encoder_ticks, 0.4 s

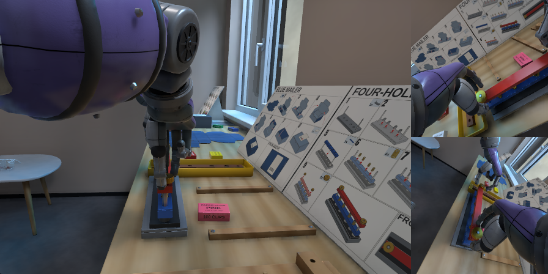R joints 98 57 -64 116 93 -65 -23, 460 -114 107, 0 1 -100, 24 97 1, 41, tips 15 18 125, 23 75 126, 6 74 125, -10 40 66. L joints 110 50 -82 135 45 -90 82, 463 111 107, 1 -1 -100, -100 2 -1, 41, tips 16 -19 124, 24 -75 126, 6 -75 125, -10 -40 66. Torso joints 325. Base. Camera 448 -521 247, 18 97 -19, 98 -18 4
3158,2693,1320,3368,3110,1313,1790,41,15,18,125,23,75,126,6,74,125,-10,40,66,3296,2615,1118,3588,2564,1029,2984,41,16,-19,124,24,-75,126,6,-75,125,-10,-40,66,325,0,0,2048

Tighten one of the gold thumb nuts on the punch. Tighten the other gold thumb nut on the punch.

3157,2697,1321,3371,3109,1314,1793,27,15,27,125,23,66,126,6,66,125,-10,40,66,3296,2615,1118,3588,2566,1028,2981,27,15,-28,124,24,-66,126,6,-65,125,-10,-40,66,325,0,0,2048
